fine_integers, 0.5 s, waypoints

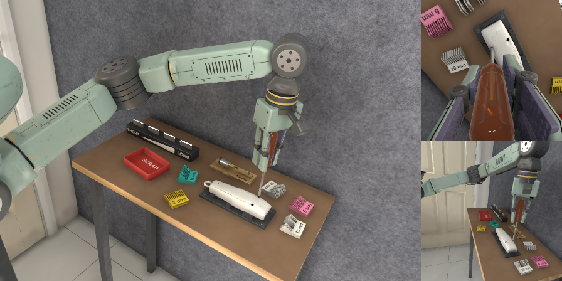R 515 -511 958, 2 1 -100, -63 78 -1, 25. Camera -137 -468 1406, 83 12 -55, 20 -98 9
51507,-51087,95753,-10448,29423,-19,2469

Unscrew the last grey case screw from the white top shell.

51543,-51144,95054,-24417,19629,272,1543
